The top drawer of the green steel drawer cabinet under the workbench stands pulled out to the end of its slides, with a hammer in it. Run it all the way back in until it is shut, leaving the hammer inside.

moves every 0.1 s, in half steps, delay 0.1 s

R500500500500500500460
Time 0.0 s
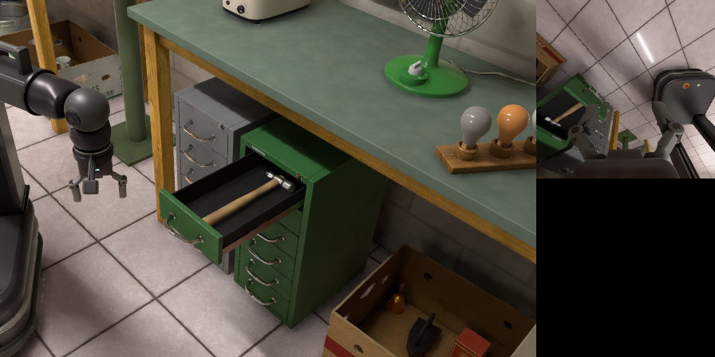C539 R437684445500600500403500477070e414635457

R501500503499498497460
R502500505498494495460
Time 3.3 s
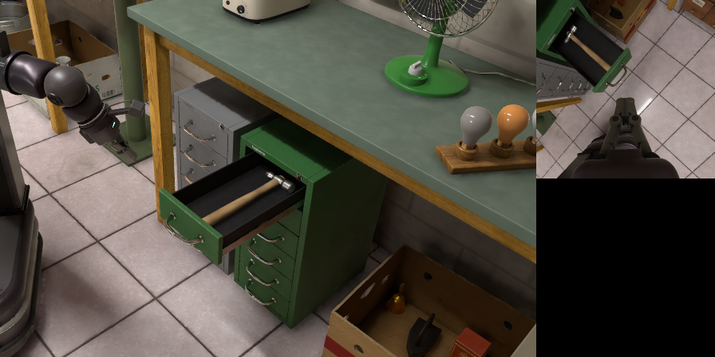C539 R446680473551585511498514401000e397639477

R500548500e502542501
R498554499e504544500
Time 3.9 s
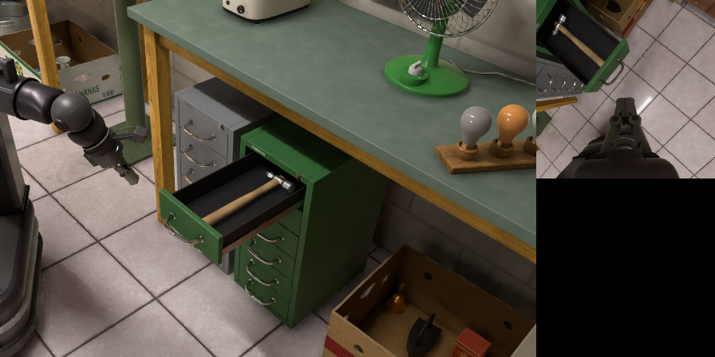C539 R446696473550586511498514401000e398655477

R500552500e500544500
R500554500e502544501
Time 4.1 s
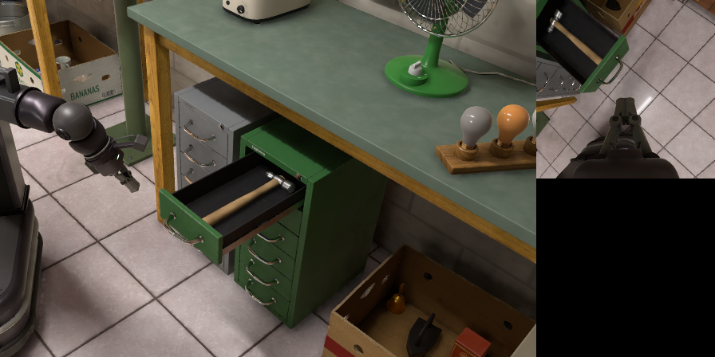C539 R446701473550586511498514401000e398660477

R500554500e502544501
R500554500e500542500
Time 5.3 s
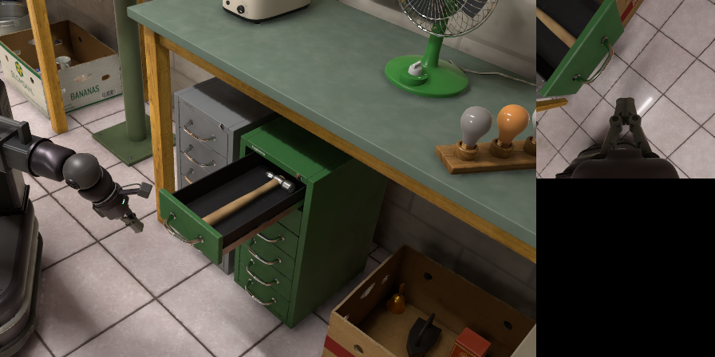C539 R446731473549586511498514401000e398690477

R498554499e500544500
R498554499e500544500
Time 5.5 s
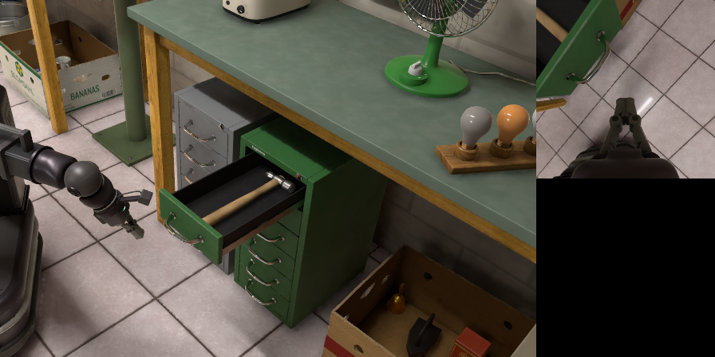C539 R446736473550586511498514401000e398695477

R500552500e500544500
R500552500e502544501
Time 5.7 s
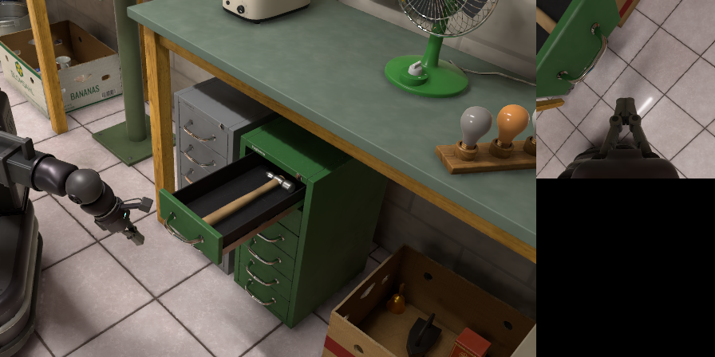C539 R446741473550586511497514401000e398700477

R500550500e500544500
R501542498e496544498
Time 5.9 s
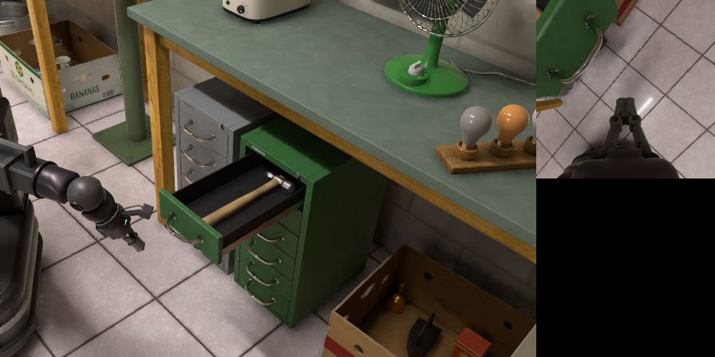C539 R446746473550586511498514401000e398705477

R501532498e496536498
R500520500e498522499
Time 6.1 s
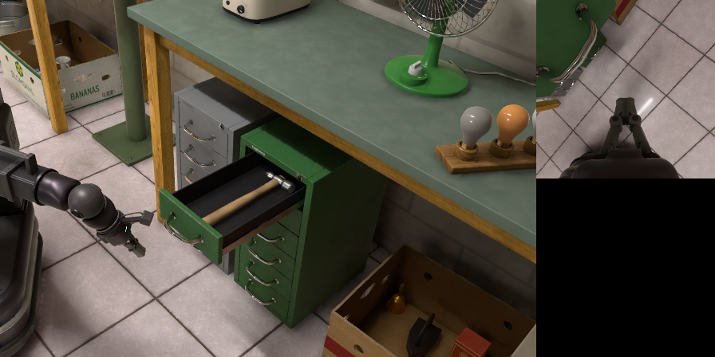C539 R446750473551586511498514401000e398708477

R500510500e500510500
hold
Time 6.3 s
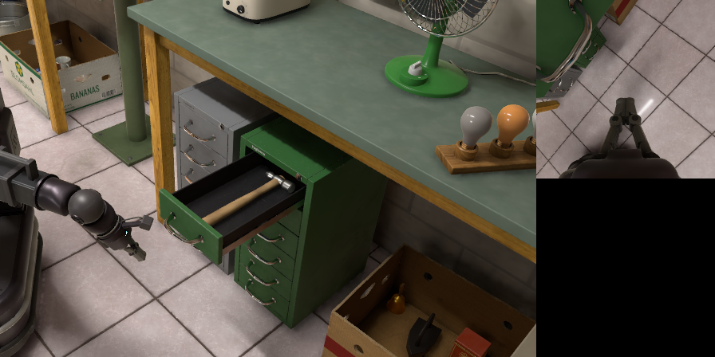C539 R446752473551585511498514401000e397711477

hold
hold
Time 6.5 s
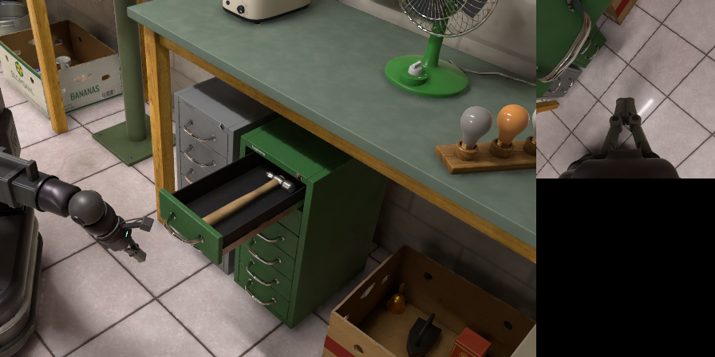C539 R446753473551585511498514401000e397711477

R509498510
R521498522
R536500533
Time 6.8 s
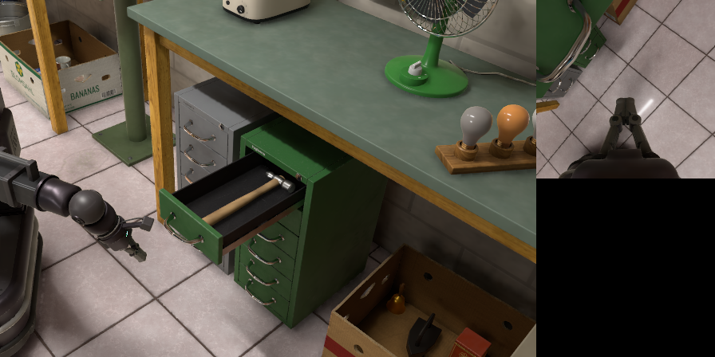C539 R447752475551585511498514401000e399711479

R544500543
R549500548
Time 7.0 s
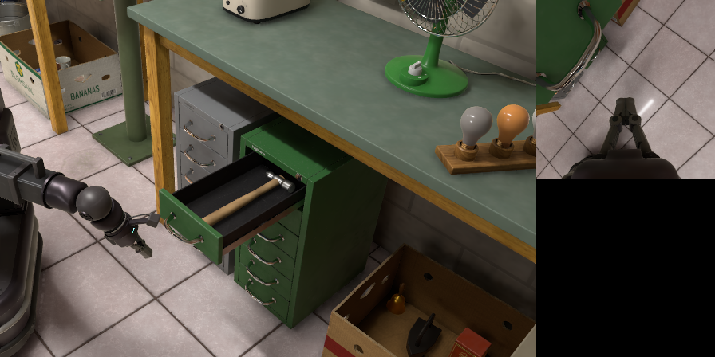C539 R452753479551585511498514401000e404711483

R546500544
R540500539
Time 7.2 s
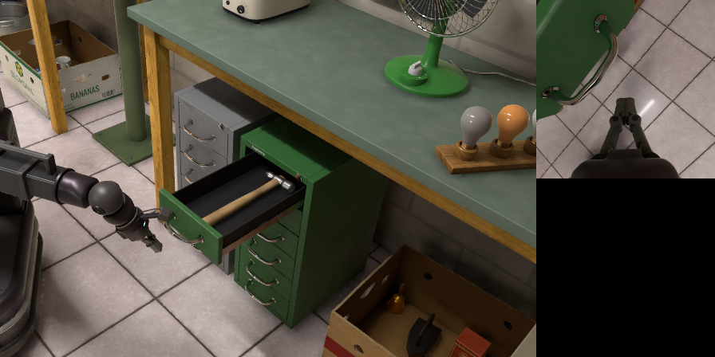C539 R457753484551585511498514401000e409711487

R532500531
R535500535501500498500
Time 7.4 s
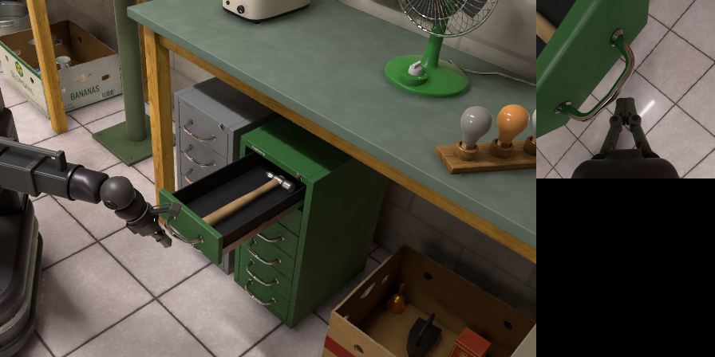C539 R461753488551586511498514401000e412711489

R546498544
R559498556
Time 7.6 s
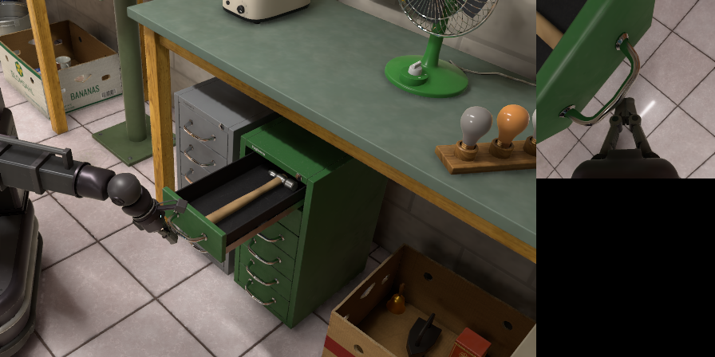C539 R465753492551585511498514401000e417711493

R566498564501500498500
R570496570
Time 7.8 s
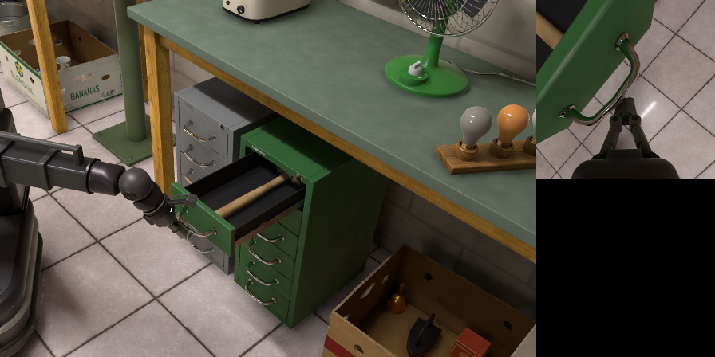C539 R470753496551585511498514401000e420711496

R570496570502500496500
R570496570
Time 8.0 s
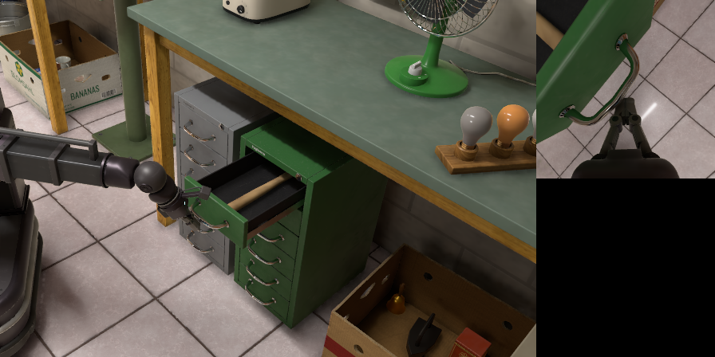C539 R479752506552585511498514401000e430711505

R570498570
R572498571502500496500
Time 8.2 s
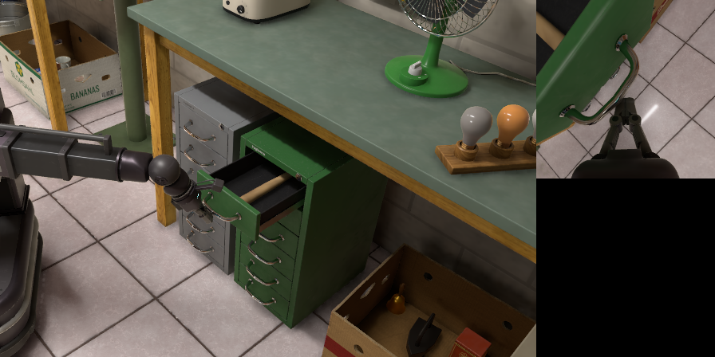C539 R486752513552585511498514401000e438711511

R571496568
R569496567
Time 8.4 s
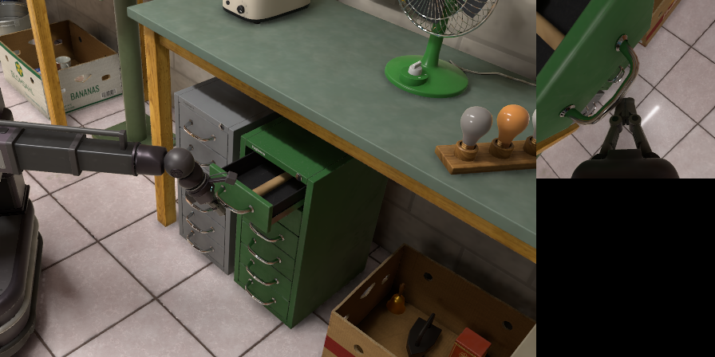C539 R494752521553584511498514401000e445711517

R569496567
R561496559501500498500
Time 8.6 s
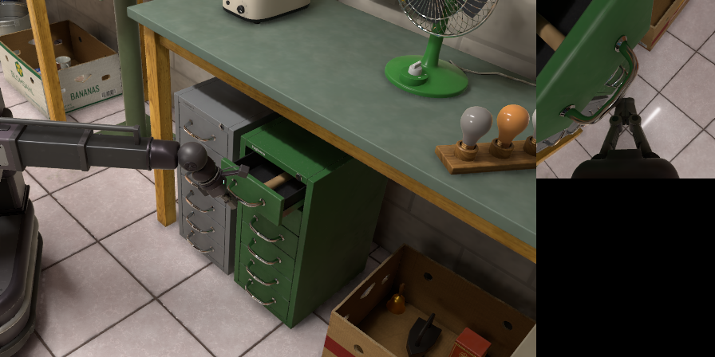C539 R502752528553584511498514401000e452711524

R551496548
R535498535501500498500
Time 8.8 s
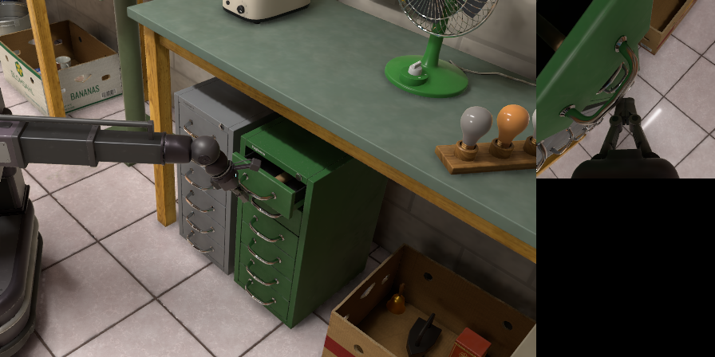C539 R508752534554584511498514401000e458711528

R526498525
R517498516
